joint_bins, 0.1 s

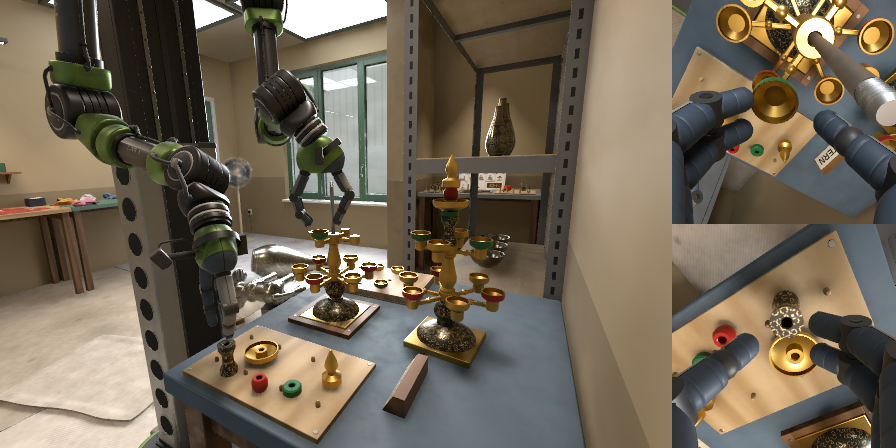R joints -2 -21 95 -27 -42 -138, 355 -256 95, 0 0 -100, -90 44 0, 33, tips 0 -25 145, 12 24 146, -12 24 147. L joints -46 3 96 -37 -87 -106, 407 -45 226, 0 0 -100, 87 49 -1, 39, tips 0 28 145, 12 -28 146, -12 -28 146. Torso joints 829. Base. Camera 748 -556 333, -51 84 -19, 86 51 -3

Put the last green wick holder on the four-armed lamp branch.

128 128 128 128 128 128 66 128 128 128 128 128 128 128 128 128 138 135 120 130 135 121 82 128 128 128 128 128 128 128 128 128 128 128 128 128
